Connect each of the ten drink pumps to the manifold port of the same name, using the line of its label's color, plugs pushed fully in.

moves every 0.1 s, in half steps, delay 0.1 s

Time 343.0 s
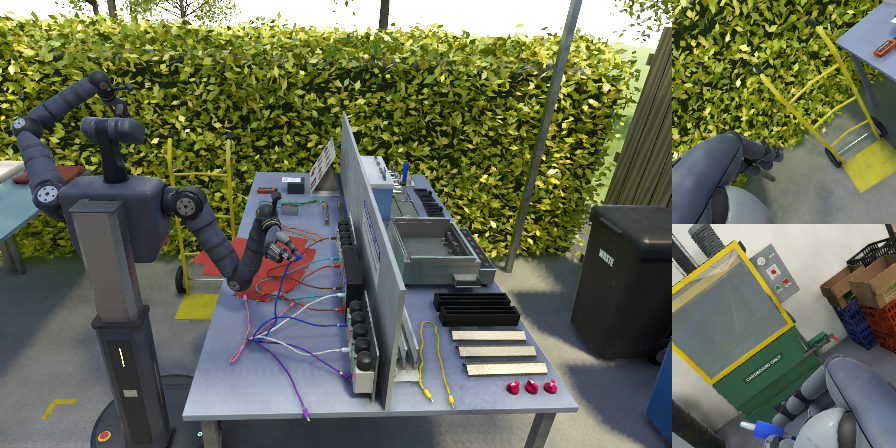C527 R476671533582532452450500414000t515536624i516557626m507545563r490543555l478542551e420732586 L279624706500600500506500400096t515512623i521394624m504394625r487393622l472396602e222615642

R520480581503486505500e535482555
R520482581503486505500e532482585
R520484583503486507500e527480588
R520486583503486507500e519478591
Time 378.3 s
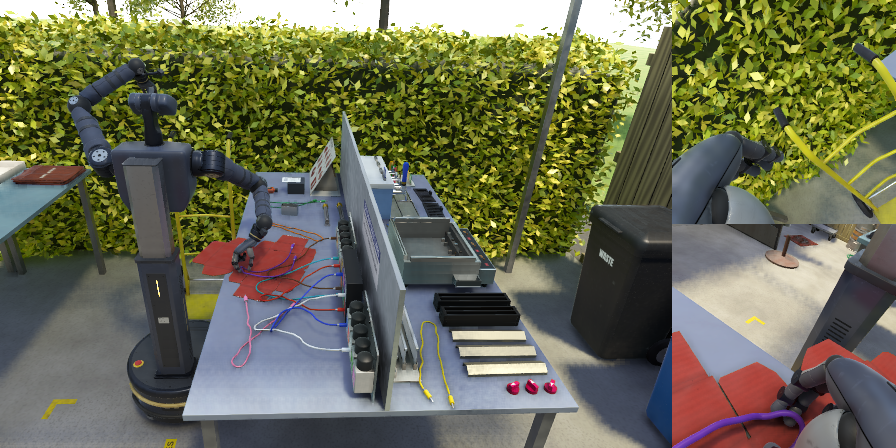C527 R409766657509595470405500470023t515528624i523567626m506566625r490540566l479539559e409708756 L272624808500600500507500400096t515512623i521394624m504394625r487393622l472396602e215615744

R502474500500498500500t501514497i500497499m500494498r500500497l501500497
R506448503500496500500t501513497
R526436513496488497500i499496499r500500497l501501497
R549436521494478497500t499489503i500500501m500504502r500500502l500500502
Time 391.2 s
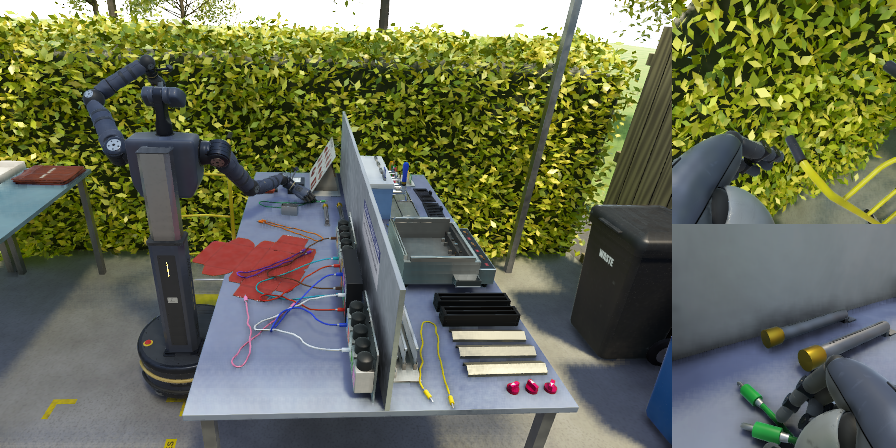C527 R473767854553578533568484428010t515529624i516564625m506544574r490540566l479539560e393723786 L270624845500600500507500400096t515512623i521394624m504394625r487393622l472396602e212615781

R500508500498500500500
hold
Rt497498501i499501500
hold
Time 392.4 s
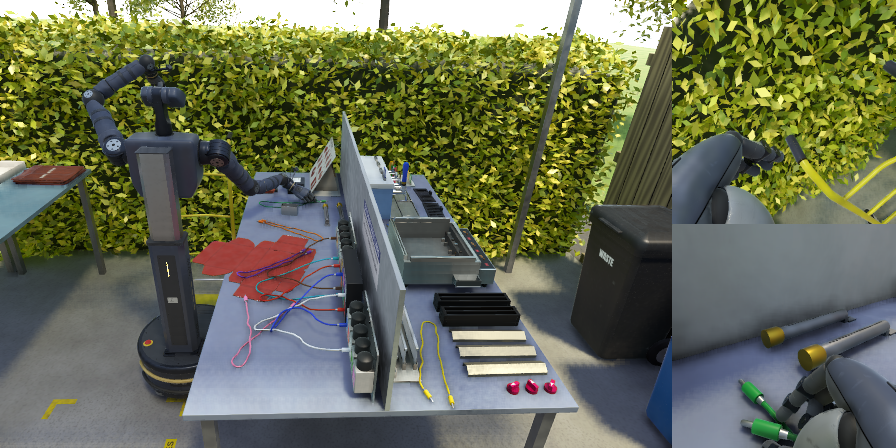C527 R473767854554577533568484428009t517530625i515565626m506544574r490540566l479539560e394722786 L269624844500600500507500400096t515512623i521394624m504394625r487393622l472396602e212615781

R500510500t498506500
Rt498506500i501494500
Rt498502499i500496499l500500499
Rt499515495i502483494m500500499r500500498l500500498
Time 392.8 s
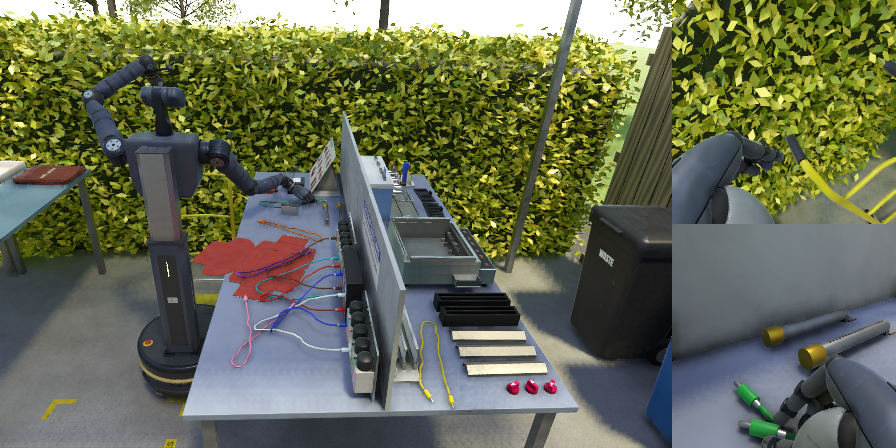C527 R472767854554577533568484428002t517534625i516560626m506544574r490540566l479539560e394722786 L269624844500600500507500400096t515512623i521394624m504394625r487393622l472396602e212615781

Rt501528488i505471487m500500497r500500497l501500497
Rt502536482i507463480
Rm500500497r500500497l501501497
Rm500500497r500500497
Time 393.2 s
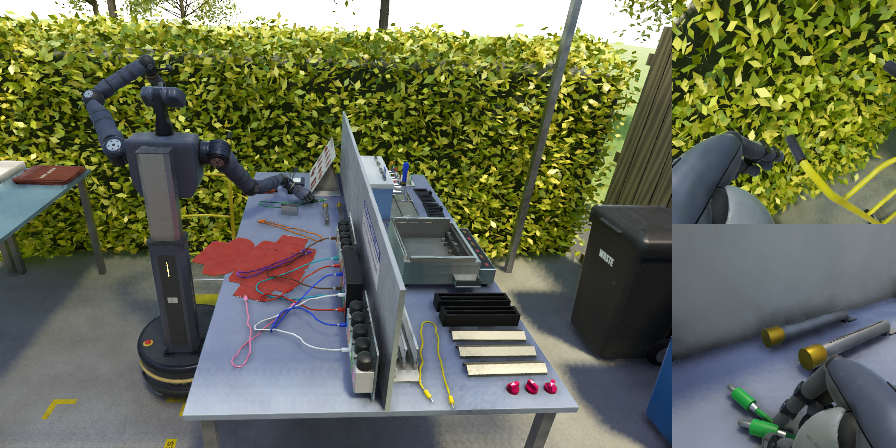C527 R473768854554578533568484428000t518536624i516558626m506544571r490540564l479539557e394722786 L270624845500600500507500400096t515512623i521394624m504394625r487393622l472396602e212615781

Rm500500497l500500498
Rm500500497r500500497l500500498
Rm500500497l500500498
hold
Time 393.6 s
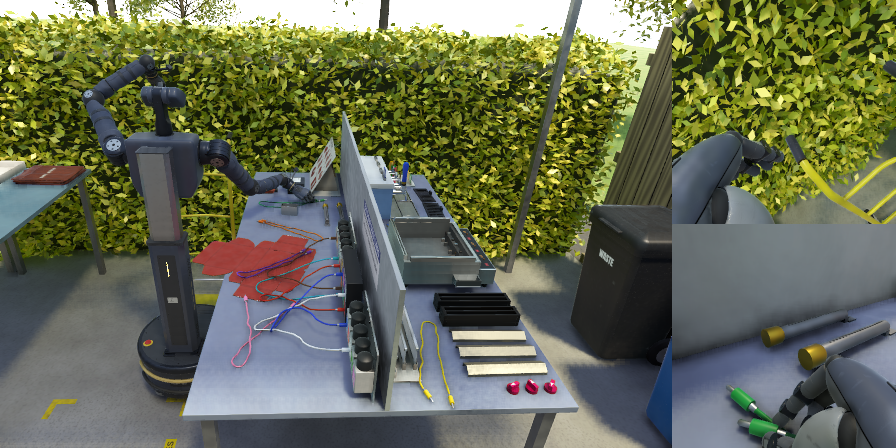C527 R473768854554578533567484428000t519537624i516558626m506544568r490540560l479540554e394722786 L269624845500600500507500400096t515512623i521394624m504394625r487393622l472396602e212615781

R500506500m500500497r500501497l500501498
R497502506
R494498513i507464480m500500497l500501498
R491500519
R488502520t501531485i506467483m500501498r500501499l500501499
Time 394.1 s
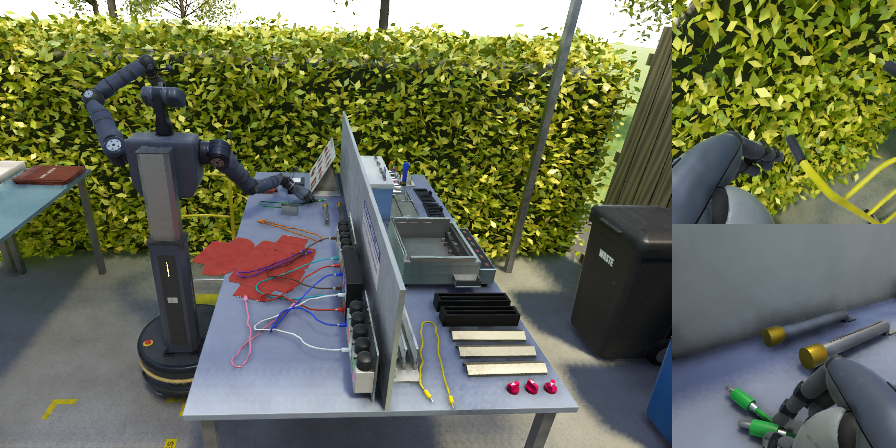C527 R472767855554578533567484428000t518537624i516558626m506544565r490541557l478541552e394721787 L270624844500600500507500400096t515512623i521394624m504394625r487393622l472396602e212615781

Rt500523491i505474489m500501498l500501499
R497502504m500501499
R500502500t501526488i506471486r499501499
Rt502530486i507468484
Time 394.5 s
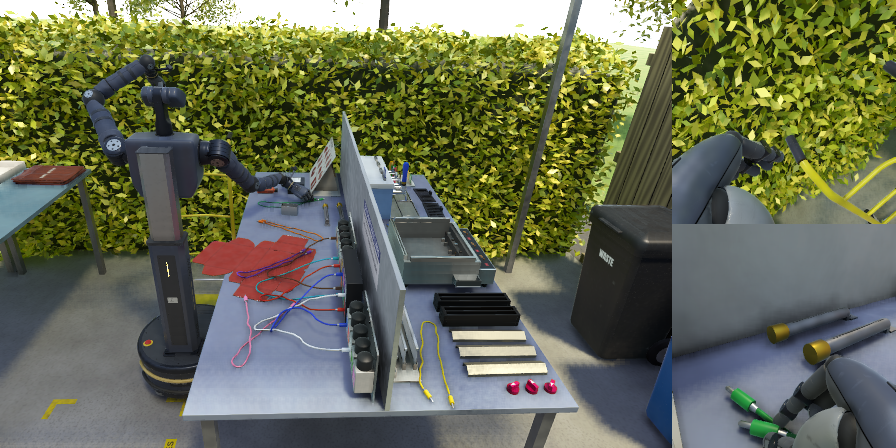C527 R470767858554578533567484428000t517537624i516558626m506545562r490542556l478542551e393719790 L270624845500600500507500400096t515512623i521394624m504394625r487393622l472396602e212615781

Rt502533484i507465481r499501499
Rt502534483i507464480r500501500
Rt501525489i506473487m500500502r500500502l500499501
Rt499508497i502491496m500499507r500498506l501498505
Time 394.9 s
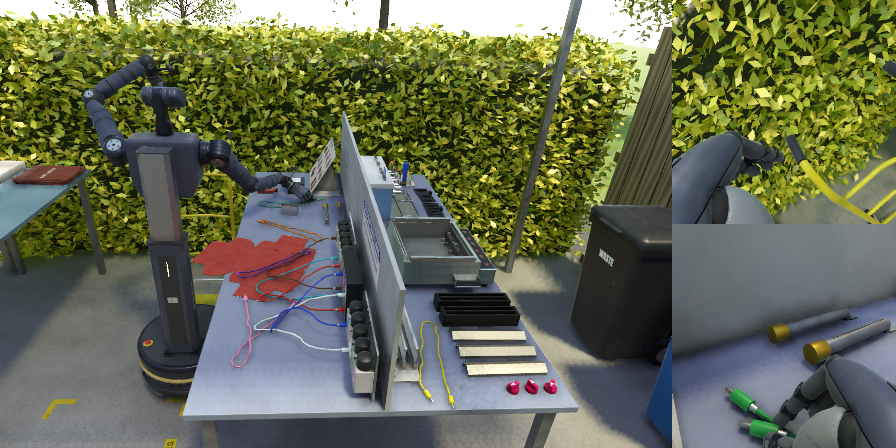C527 R470767858554578533568484428000t517537624i516558626m506545562r490543556l478542551e393719790 L270624845500600500507500400096t515512623i521394624m504394625r487393622l472396602e212615781

Rt498495500i500504499m500499507r500498508l501497506
Rt497493500i499505499m500499509r500498507l501498507
Rt497493500i499505500
Rt497494500i499504500m500499504r500500502l500500502
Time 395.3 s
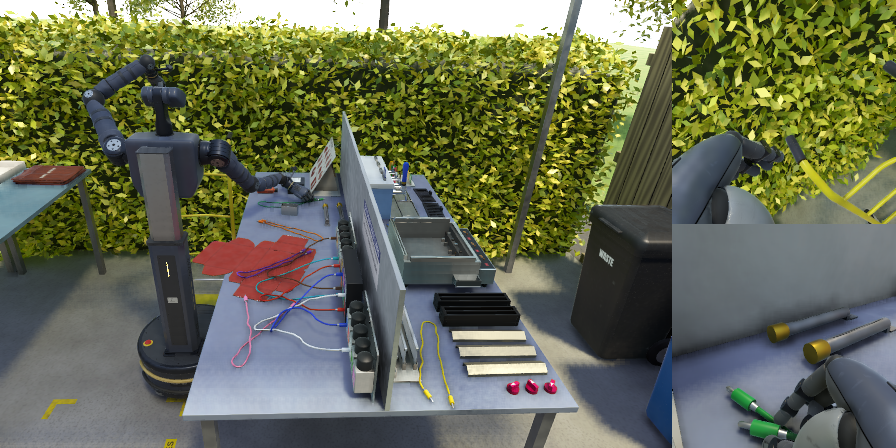C527 R470767858554578533568484428003t517534624i516561625m506544570r490540563l479539557e393719790 L270624845500600500507500400096t515512623i521394624m504394625r487393622l472396602e212615781

Rt497494500i499503500m500500502r500500502l500500501
R500502500502500502500r500500501
R502504500505500505500
R504506503510498510500t497496501
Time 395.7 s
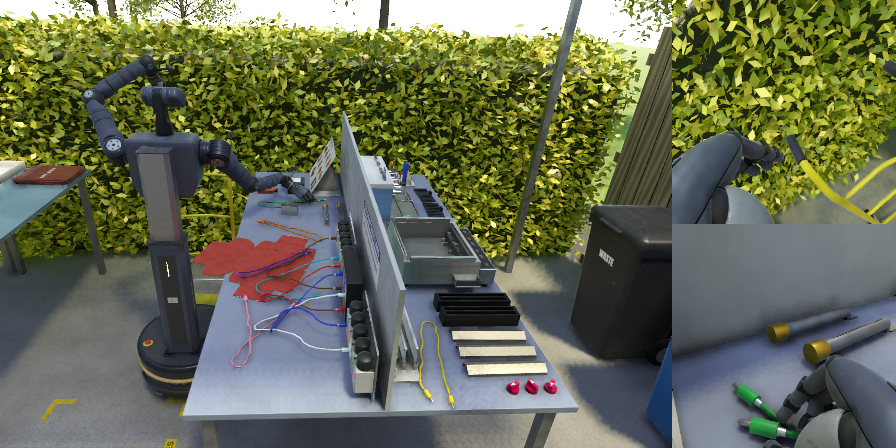C527 R470767858553578533568485428009t516530624i515564625m507544574r490540566l478539559e393719790 L270624845500600500507500400096t515512623i521394624m504394625r487393622l472396602e212615781

R506506503512498512500
R506508501512500512500
Rt498497501
R502508502i500500501
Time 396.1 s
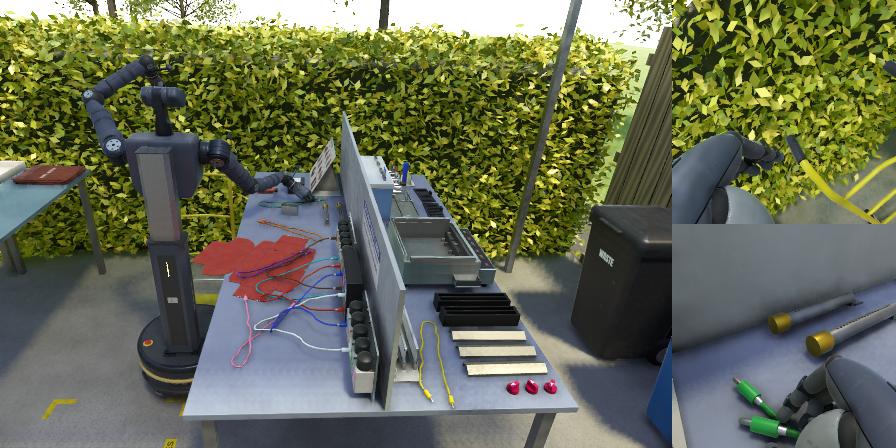C527 R471767858547579540569496427010t514529624i515564625m507544574r490540566l478539559e393721788 L269624844500600500507500400096t515512623i521394624m504394625r487393622l472396602e212615781

R502508502t499499501
Rt499500501
hold
hold
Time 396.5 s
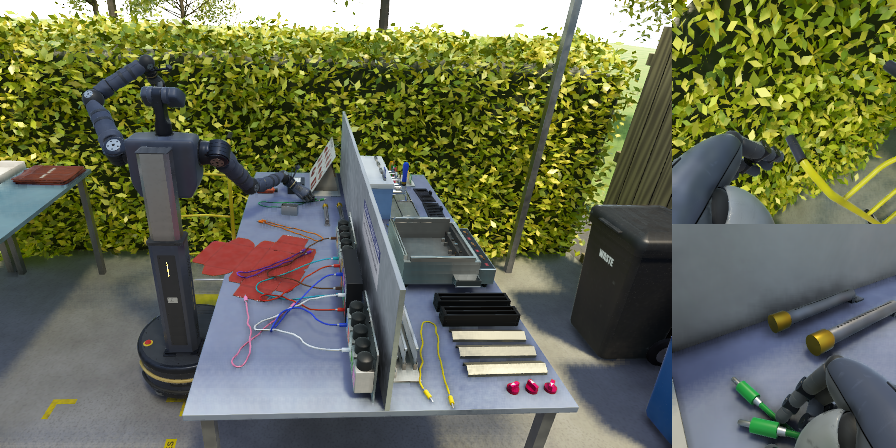C527 R471767858546579541569497427010t514528625i515563626m507544574r490540566l478539559e393721788 L269624844500600500507500400096t515512623i521394624m504394625r487393622l472396602e212615781

R502510502t500507500i500495500
R502512502t501508499
Rt501509499i501494500
Rt500508499i500499499
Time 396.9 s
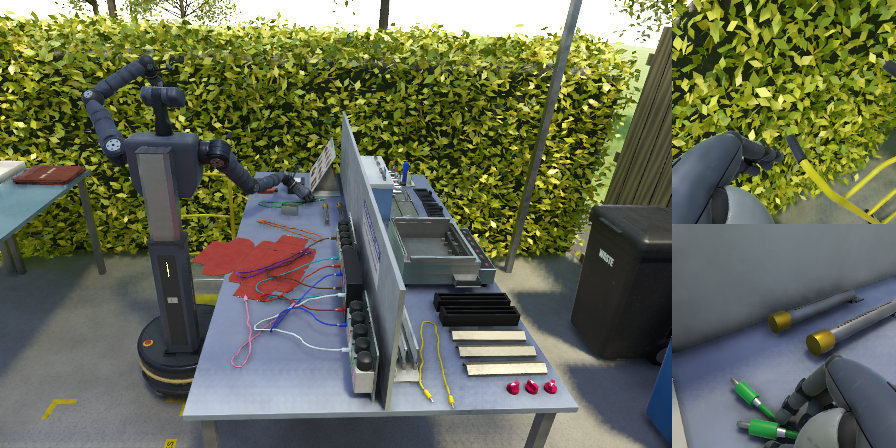C527 R471767858547579541569497427005t514533625i515562626m507544574r490540566l478539559e393721788 L269624844500600500507500400096t515512623i521394624m504394625r487393622l472396602e212615781

Rt501508498i501492498
Rt502521492i503478492m500500497r500500498l501501498
Rt504531485i506467485r500500497
Rt505533482i508464481m500500497l501501497
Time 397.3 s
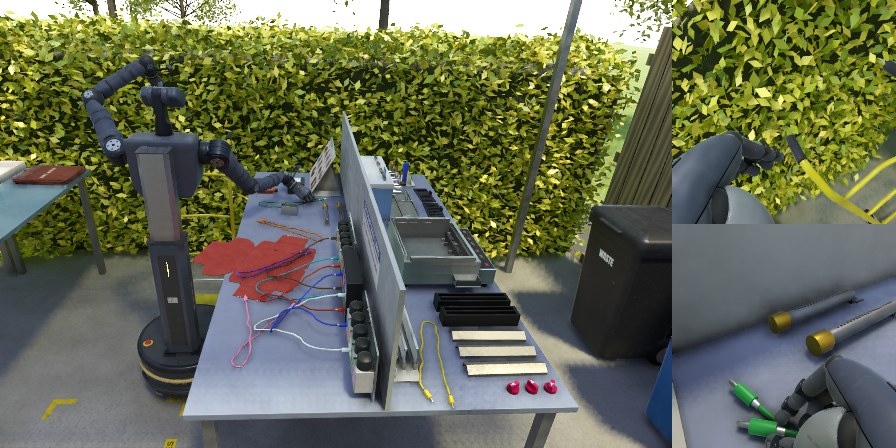C527 R471767858547578541568497427000t515538625i515561626m507544574r490540566l478539559e394721788 L269624844500600500507500400096t515512623i521394624m504394625r487393622l472396602e212615781

Rt503527487i506470485m500500497r500500497
Rt503521490i505474488l500500498
Rt501513494i504480492m500500499r500500499l500500499
Rt500500499i501494497m500500502r500500502l500500502
